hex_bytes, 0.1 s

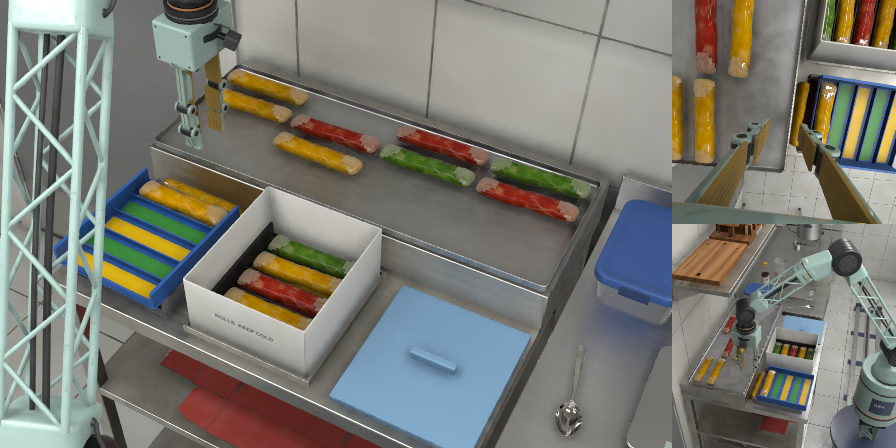R -242 1048 1357, -1 100 -2, -51 -2 -86, 54. Base. Camera 1209, 0 69 72, 100 0 0

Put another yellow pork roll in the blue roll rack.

7DF6C9811808802800B13800800800
